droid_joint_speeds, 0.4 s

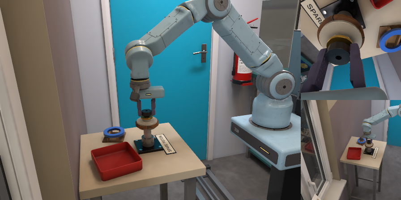R joints 8 38 19 88 -31 67 96, 622 36 135, 0 0 -100, 99 -17 0, 34. Torso joints 512. Camera 774 805 442, -22 -92 -32, -97 25 -4

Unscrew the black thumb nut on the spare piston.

[0.22, 0.06, 0.44, 0.03, -0.32, 0.06, -1.87, 0.64, 0.000]
